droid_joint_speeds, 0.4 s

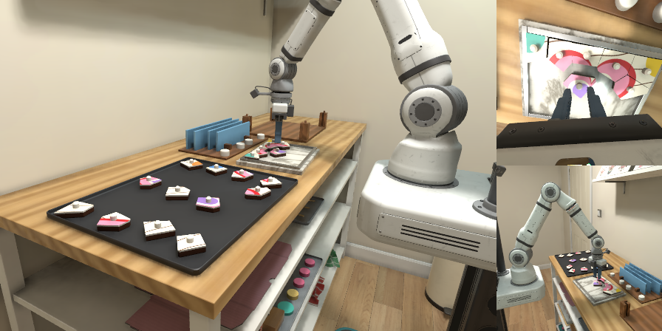R joints 19 25 119 0 36 -39, 488 -144 954, 0 0 -100, 34 -94 0, 26. Torso joints 538. Base. Camera 107 847 1200, 42 -85 -31, -89 -45 4

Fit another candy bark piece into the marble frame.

[0.00, 0.10, 0.02, 0.00, -0.12, -0.01, 0.76, 0.000, 0.000, 0.000, 0.000]
